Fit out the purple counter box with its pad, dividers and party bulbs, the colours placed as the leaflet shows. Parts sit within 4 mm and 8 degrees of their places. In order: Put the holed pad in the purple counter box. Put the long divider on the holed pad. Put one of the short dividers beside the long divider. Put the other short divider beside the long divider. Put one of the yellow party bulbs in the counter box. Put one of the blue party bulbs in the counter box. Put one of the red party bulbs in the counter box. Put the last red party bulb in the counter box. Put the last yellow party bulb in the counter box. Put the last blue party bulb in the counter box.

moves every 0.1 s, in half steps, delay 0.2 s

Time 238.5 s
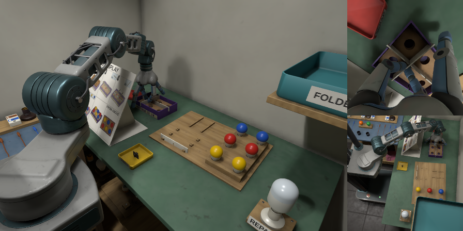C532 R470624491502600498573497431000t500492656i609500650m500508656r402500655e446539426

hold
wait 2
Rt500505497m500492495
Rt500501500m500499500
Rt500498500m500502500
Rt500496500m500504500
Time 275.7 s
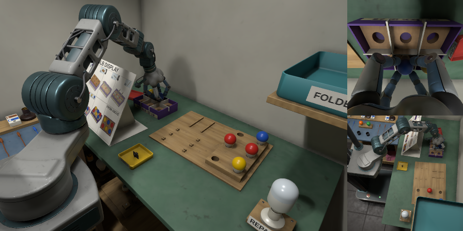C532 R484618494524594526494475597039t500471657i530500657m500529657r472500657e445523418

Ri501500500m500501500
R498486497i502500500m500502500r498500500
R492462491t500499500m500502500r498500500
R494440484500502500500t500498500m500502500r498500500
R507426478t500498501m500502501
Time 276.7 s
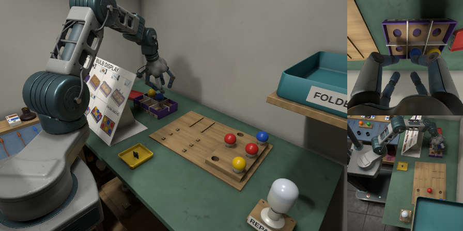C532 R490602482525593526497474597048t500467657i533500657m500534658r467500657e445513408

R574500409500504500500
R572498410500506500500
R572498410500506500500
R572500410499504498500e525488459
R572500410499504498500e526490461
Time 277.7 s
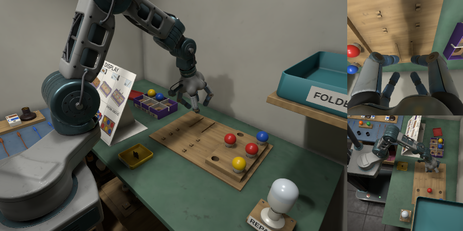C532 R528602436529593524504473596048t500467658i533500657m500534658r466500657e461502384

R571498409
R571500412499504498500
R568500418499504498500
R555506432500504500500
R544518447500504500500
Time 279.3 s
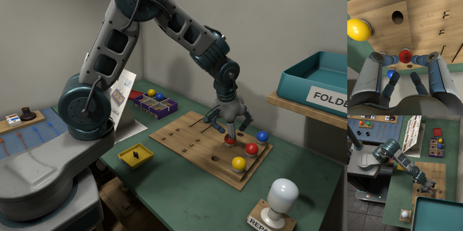C532 R555608403531592523509473596048t500467658i533500657m500534658r466500657e481504369

R498540501
R500522500
hold
hold
hold
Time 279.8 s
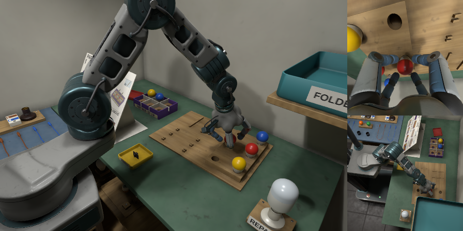C532 R556618403531592523509473596052t500465658i536500657m500536658r464500657e486508371

Rt500505500i496500500m500494500r504500500
hold
Rt500505500i496500500m500494500r504500500
Rt500505500i496500500m500494500r504500500
Rt500505500i496500500m500494500r504500500
Rt500500499i496500500m500499499r504500500
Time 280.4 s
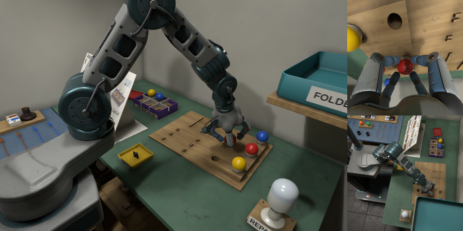C532 R556618403531592523509473596041t500470658i532500657m500530658r468500657e486508371

Rt500499499i501500500r504500500
Rt500504499i497500499m500493498r503500499
Rt500510497i490500496m500486495r509500496
Rt500514495i482500493m500479492r516500493
R500490500t500510496i487500495m500484494r512500495
R500468500
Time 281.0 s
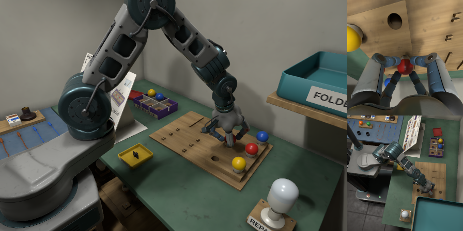C532 R555618403531592523509473596037t500472657i530500657m500528658r472500657e486508371

R499444498m500484493
R497424499t500510496i487500495m500483493r512500495
R487420513501498502500t500511496i486500495m500482493r513500495
R469428540499494503500t500512496i484500494m500480492r515500494
R452448568498494501500t500513495i482500493m500478491r517500493
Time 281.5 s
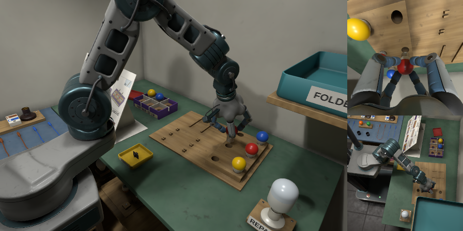C532 R555605403531592523509473596037t500472657i529500657m500528658r473500657e481504369

R440474586498494501500
R434492592498494501500m500479490r516500493e457502543
R433500593498494501500
R432500596498496501500
R432500596499496503500
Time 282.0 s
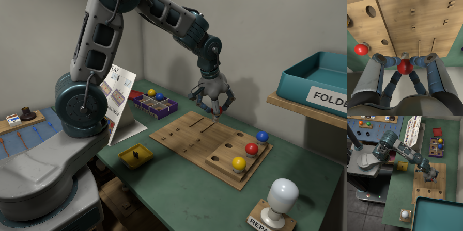C532 R541596422529593524504474596036t500472657i529500657m500528658r473500657e469500375

R434500595499494503500
R431498595498494501500
R431498595498494501500
R433500593498494501500
R434500595
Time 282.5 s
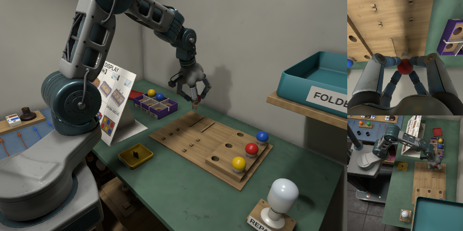C532 R523596447526594524501475597036t500472657i529500657m500528658r473500657e461502386

R434500595500496500500
R431500595501494502500
R433502593499494503500
R441516585496494505500
R452538568493496507500
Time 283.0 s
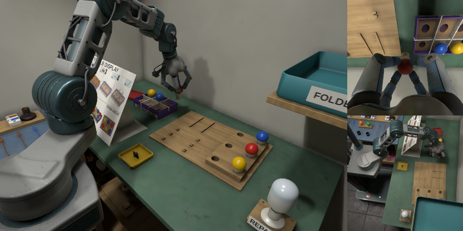C532 R506596472524594524497476597036t500472657i529500657m500528658r473500657e454507399

R472554545489498509500
R488558522489498512500
R497552507489498512500
R501540502491500508500
R502524499496500505500
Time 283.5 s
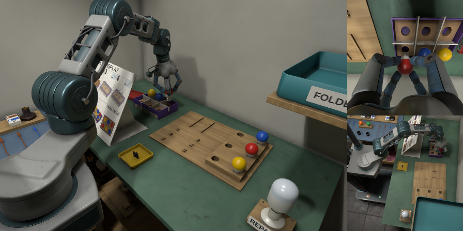C532 R497608484515598516496485599036t500472657i529500657m500528658r473500657e455519412

hold
hold
hold
hold
hold
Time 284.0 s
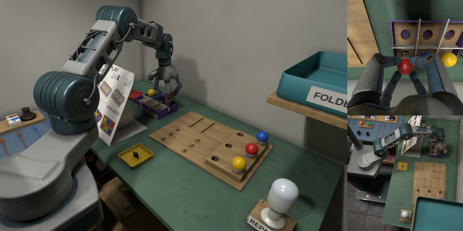C532 R497612484512598513496487599036t500472657i529500657m500528658r473500657e458524415

R501506502499500503500t500514494m499478490r515500494
R503512501
R503512501
R503508501501500502500
R502506503
R505508504
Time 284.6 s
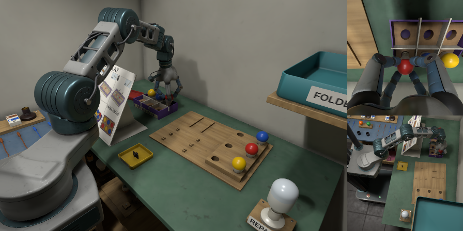C532 R497614485511599513496487599036t500472657i529500657m500528658r473500657e459525415

R500508500506500494500
R494510494511500488500
R487514487518500483500
R487516485521500481500
R492510488514500486500e468478485
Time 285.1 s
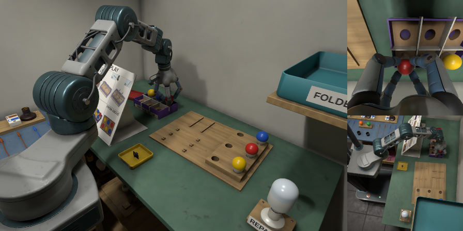C532 R497616485516597518496482598036t500472657i529500657m500528658r473500657e458524415

R497502495
Rm499478489
R500500500m499478489
Rm499478489
Ri483500493m499478490
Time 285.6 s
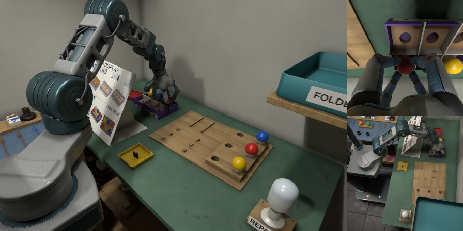C532 R496618483523594526494474596036t500472657i529500657m500528658r473500657e452519412

Rm499478490
Rt500507497i491500496m499488495r507500497
Rt500499500i499500500m500500499r499500500
Rt500498500i502500500m500502500r498500500
Rt500496500i504500500m500504500r496500500
Ri504500500
Rt500497500i502500500m500504500
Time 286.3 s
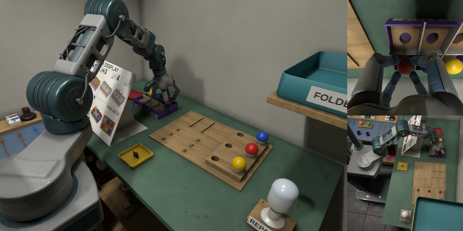C532 R496618483523594526494474596041t500470658i531500658m500530658r471500657e452519412

Rr498500500
hold
R498488497m500500499
R492466491r499500500
R496442486500502500500
R503424483500506500500
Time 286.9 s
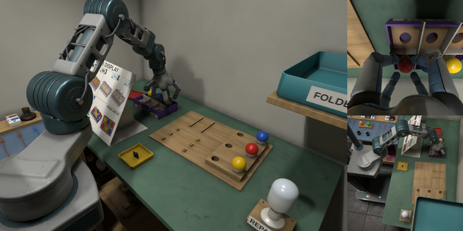C532 R495617483523594526494474596048t500467658i533500658m500534658r467500657e452518411

R524434467500510500500
R548460442500510500500
R567484421500508500500
R573494415500508500500
R570498414499508498500
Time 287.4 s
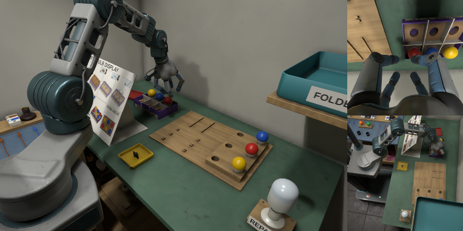C532 R501603473525593525500474597048t500467657i533500658m500533657r467500657e451510403

R569500415499508498500
R570500414500510500500
R572500413500510500500
R570500414499508498500
R569500415499508498500e527494468
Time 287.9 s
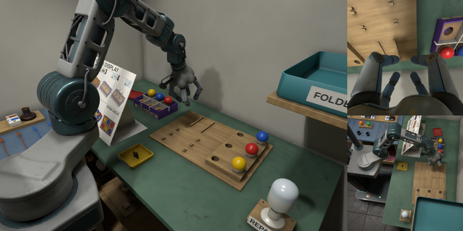C532 R520602451528593524507474596048t500467657i533500658m500533657r467500657e458505391

R570500414500510500500e527496468
R570500414502510499500
R570500414502508499500
R570498414500508500500
R570498414499508498500
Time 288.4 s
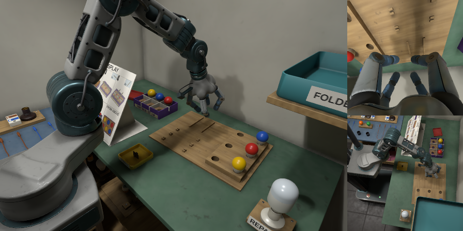C532 R538602429531593522514473595048t500467657i533500658m500533657r467500657e466503382

R570500414499508498500
R570500414500510500500
R570500414502510499500
R568500418501508497500
R562500424501508497500
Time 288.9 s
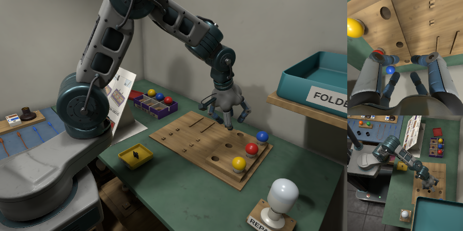C532 R556602406533593519521473594048t500467657i533500658m500533657r467500657e477503373

R551506437500506500500
R540518452500504500500
R526526471
R513528487
R504520495500502500500
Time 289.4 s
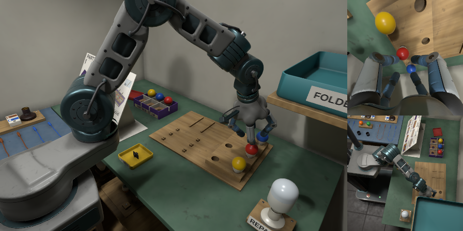C532 R570604390534592518526473593048t500467657i533500658m500533657r467500657e487505365

R501510497
hold
R500500500
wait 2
R501522502t500498500i502500500m500502500r498500500
R501544504
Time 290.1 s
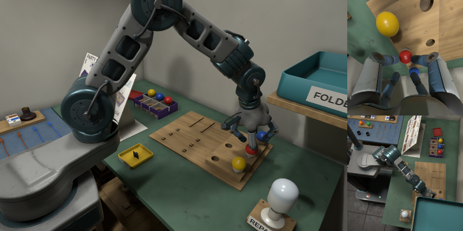C532 R571608389534592518526473592048t500467657i533500658m500533657r467500657e490507364

R502552503
R501540502
R500522500
hold
hold
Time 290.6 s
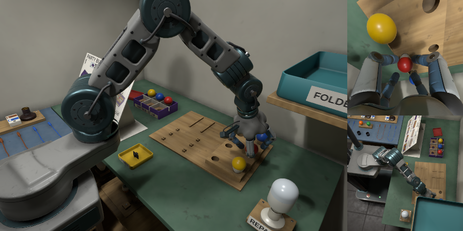C532 R571617389534592518526473592051t500465658i535500658m500535657r465500657e495511365

R500500500
hold
Rt500505500i495500500m500496500r504500500
hold
Rt500505500i495500500m500496500r504500500
Rt500505500i495500500m500496500r504500500
Rt500505500i495500500m500496500r504500500
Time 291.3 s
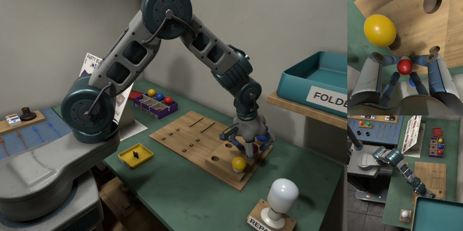C532 R571618389534592518526473592045t500468658i532500658m500533657r467500657e495511366

Rt500501500i494500500m500499500r504500500
Rt500503499i495500498m500496499r504500499
Rt500508497i489500495m500489496r511500496
Rt500512494i482500491m500482492r517500492
Rt500512495m500481492r518500492
R500488500t500511495m500482492r518500492
R500466500i483500492
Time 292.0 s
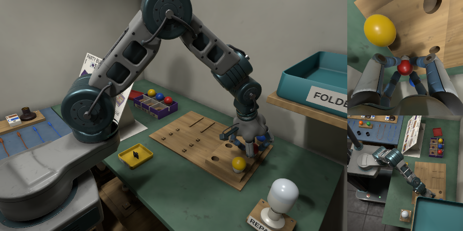C532 R571618389534592518526473592037t500473657i527500657m500530657r471500657e495511366

R498442501499496498500
R495426503499492498500
R479424519498488497500
R454438543495486496500
R431460566493484497500
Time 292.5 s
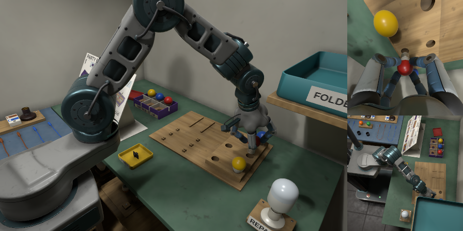C532 R571607390535592518524473593037t500474657i527500657m500529657r471500657e490507365

R420486578494486499500e435486539
R419500581496486498500
R418504582496486498500
R418502582496484501500
R418500582498482504500
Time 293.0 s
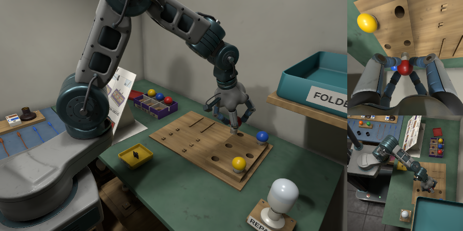C532 R554599406535592519511476596037t500474657i527500657m500529657r471500657e474501371

R417498585498482504500
R418498582498480504500
R418498582501480504500
R418496582502480506500
R419496583501478504500
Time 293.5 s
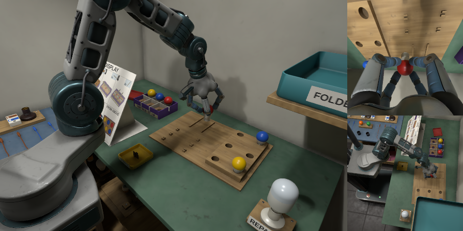C532 R533599427530593522496479598037t500474657i527500657m500529657r471500657e462500379

R419496583501478504500
R418498582501480504500
R419498581501480504500
R418498582499480503500
R418496582501480502500
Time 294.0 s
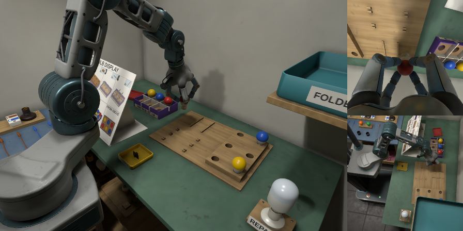C532 R511598449522594527479478595037t500474657i527500657m500529657r471500657e454500385

R416498580501480502500e468516538
R417498580499482503500
R416498580499482503500
R417498580501482502500
R415498578501482502500t500510496i483501492m499482492r518501492
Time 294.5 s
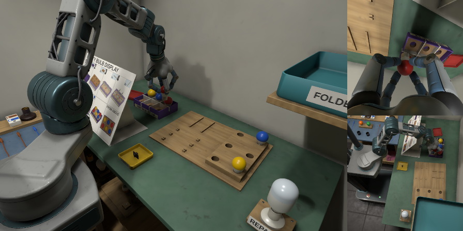C532 R489597470515594530463478590037t500474657i527500657m500529657r471500657e447504395

R413500578501480502500
R423514571497482502500
R439536556491488504500
R460554537486492504500i483501492m499482492r518501491
R482560519483496504500i483501492m499482492r518501491
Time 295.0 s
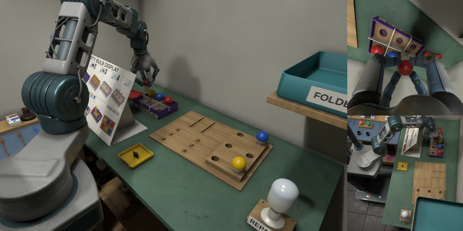C532 R467598490509595530449478583037t500474657i527500657m500529657r471500657e441510406

R497552507485498503500i483501492m499482492r518501492
R501538502491500504500i483501492m499482492r518501492
R500522500i483501492m499482492r518501492
R502508499498500501500i483501492m499482492r518501492
Ri483501492m499482492r518501492
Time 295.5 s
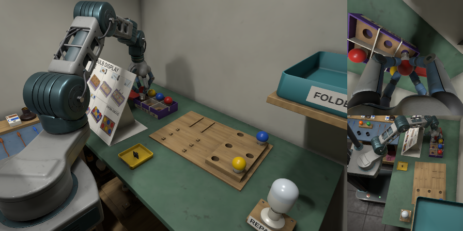C532 R462611495504598518447487584037t500473657i527500657m500529657r471500657e442522418

Ri483501492m499482492r518501492
R499500498i483502492m498482492r518501492
Ri483502492m498482492r518502492
Ri483502492m498482492r518502492
Ri483502492m498482492r518502492
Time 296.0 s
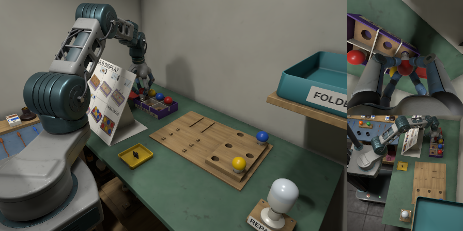C532 R462612495504598517447487584037t500473657i527500657m500529657r471500657e442523418

Ri483502492m498482492r518502492
Ri483502492m498482492r518502492
R503506501i483502492m498482492r518502492
R505512504i483502492m498482492r518502492
R503514505i483502492m498482492r518502492
R501510504i483502492m498482492r518502492
R501506504i483502492m498482492r518502492
R503506505i483502492m498482492r518502492
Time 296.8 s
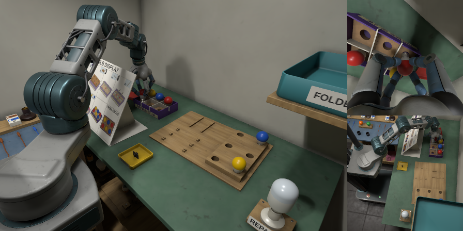C532 R462615495504598517447488584037t500473657i527500657m500529657r471500657e443524419

R502508499507500500500i483502492m498482492r518502492
R499510491515500497500i483502492m498482492r518502492
R496510483524500493500i483502492m498482492r518502492
R495510482527500494500i483502492m498482492r518502492
R497506485519500497500i483502492m498482492r518502492
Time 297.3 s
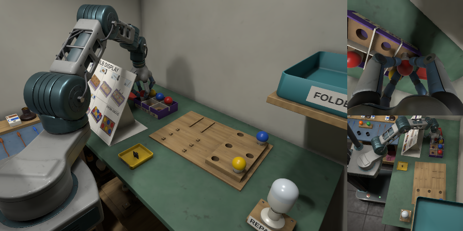C532 R462617496504597522447484583037t500473657i527500657m500529657r471500657e443523418

Ri483502492m498482492r518502492
Rt500507497i486502494m498484493r515502494
Ri486502494m498484493r515502494
Ri486502494m498484493r515502494
Ri486502494m498484493r516502493
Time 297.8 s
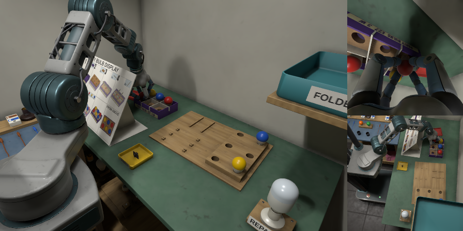C532 R462618493507593535446474580037t500473657i527500657m500529657r471500657e441516413

Ri486502494m498484493r516502493
Rt500504499i493501497m499492497r508501497
Rt500501500i499500500m500501500r499500500
Rt500498500i502500500m500502500r498500500
Rt500496500i504500500m500503500r496500500
hold
Rt500497500i503500500r499500500
Rt500498500i502500500
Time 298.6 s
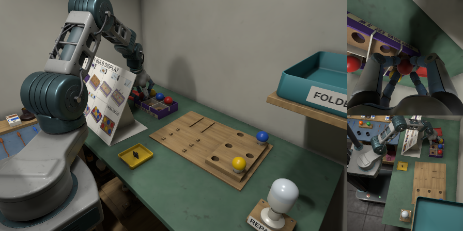C532 R462618493507593535446474580043t500470657i530500657m500532657r468500657e441517413

Ri502500500
R499486496t500499500
R498462489500502500500
R504440481500506500500r499500500
R517428474500512500500
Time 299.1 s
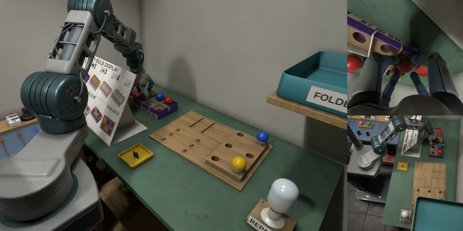C532 R462616493507593535446474580047t500467657i533500657m500533657r467500657e441516413

R539442462500516500500
R565472442498518501500e512474461
R581498427498516501500
R584508420500516500500
R581508417500518500500
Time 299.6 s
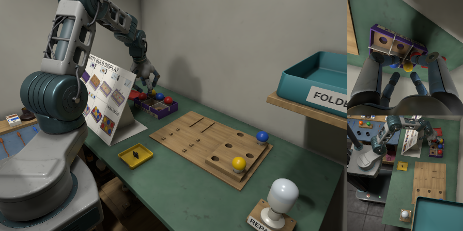C532 R472604482511593534456474586047t500467657i533500657m500533657r467500657e441508403

R579506413498520501500
R573504412498520501500
R570500410499520498500
R567498407499520498500
R566496405499520498500
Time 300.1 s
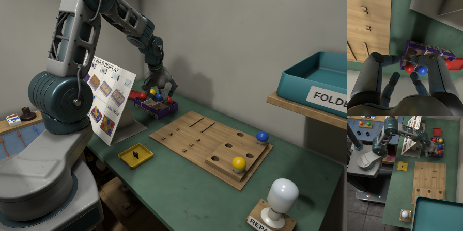C532 R492605460516593532471474592047t500467657i533500657m500533657r466500657e448503392

R565496403497520499500
R562494403499520498500
R562494403499518498500
R564494402499518498500
R565494403500518500500e514496467
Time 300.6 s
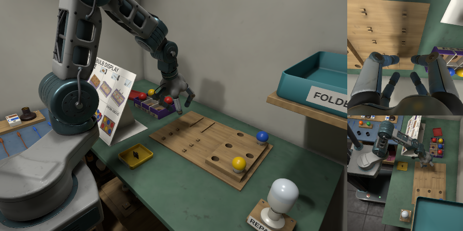C532 R509604435523593528487474596047t500467657i533500657m500533657r466500657e452498380

R564496404500518500500
R562496406500518500500
R566496405500518500500
R568496404500518500500
R566496405499518498500
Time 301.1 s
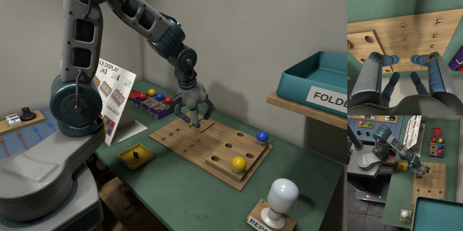C532 R526603410528593524503474596047t500467657i533500657m500533657r466500657e456497371

R567496407499516498500
R567498407500516500500
R566498408500516500500
R561498416500516500500
R553504428500514500500
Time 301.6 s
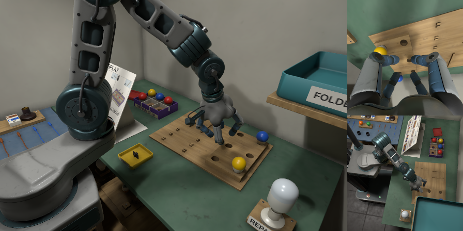C532 R543602385531593520517474595047t500467657i533500657m500533657r466500657e466497363

R541518443500512500500
R528526462500508500500
R514528481
R506520494
R500510500
